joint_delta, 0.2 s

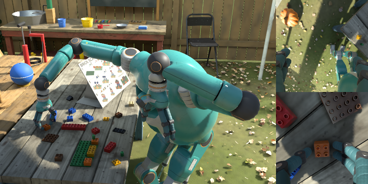R joints 105 84 -99 93 99 -62 14, 531 -387 28, 4 1 -100, 96 27 4, 44, tips 0 -31 146, 12 30 147, -12 30 147. L joints 91 104 -29 120 -58 111 -39, 355 339 325, 0 0 -100, 0 -100 0, 126, tips 0 75 145, 12 -74 147, -12 -74 147. Torso joints 389. Base. Camera 915 1045 887, -51 -75 -43, -83 56 0

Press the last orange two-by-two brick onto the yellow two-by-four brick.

R496497499499496506503478t500512500i500488500m500488500 B500500500
